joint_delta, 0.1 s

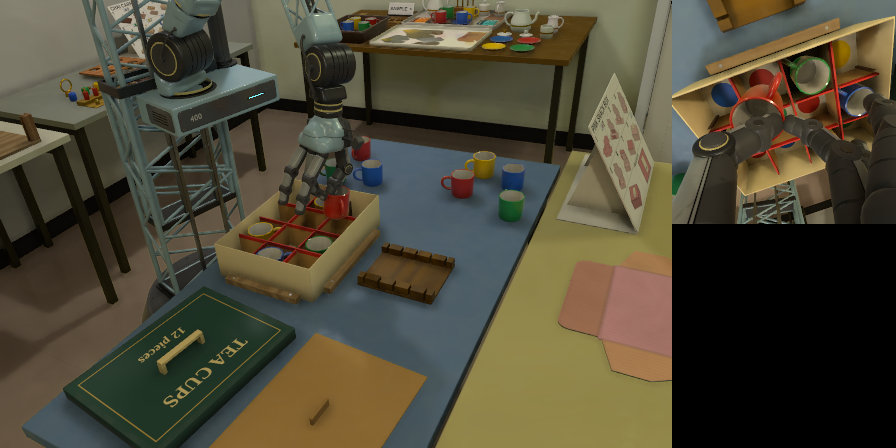R joints -17 33 -22 112 6 37 87, 664 -42 159, -1 -14 -99, -6 -99 14, 0, tips 0 -12 174, 30 95 177, 0 7 176, -30 94 176. Torso joints 494. Base. Camera 1525 -778 767, -64 56 -52, 69 72 -8

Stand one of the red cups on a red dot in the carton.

R504510503499504492497500t500519490i500500500m500472484r500500500 B500500500
